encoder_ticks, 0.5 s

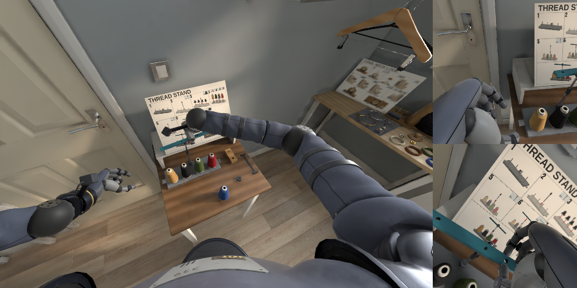R joints 68 12 -80 88 39 -73 56, 575 67 264, 0 0 -100, 94 35 0, 6, tips 18 32 106, 19 61 108, 7 45 63, -10 43 56, -22 42 51. L joints -14 100 -30 142 -5 -42 147, 391 286 271, 28 -50 -82, -87 -50 1, 27, tips 15 -18 124, 15 -76 125, 6 -43 74, -10 -40 66, -21 -40 59. Torso joints 799. Base. Camera 126 -8 766, 63 -7 -77, -10 -99 0
2825,2186,1143,3051,2488,1222,2687,6,18,32,106,19,61,108,7,45,63,-10,43,56,-22,42,51,1892,3188,1709,3664,1987,1572,3724,27,15,-18,124,15,-76,125,6,-43,74,-10,-40,66,-21,-40,59,799,0,0,2048

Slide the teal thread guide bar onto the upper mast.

2820,2111,1131,2922,2482,1283,2656,0,18,39,104,20,52,104,7,45,63,-10,43,56,-22,42,51,1892,3187,1707,3664,1985,1573,3725,27,15,-17,124,15,-75,125,6,-43,74,-10,-40,66,-22,-40,59,800,0,0,2048
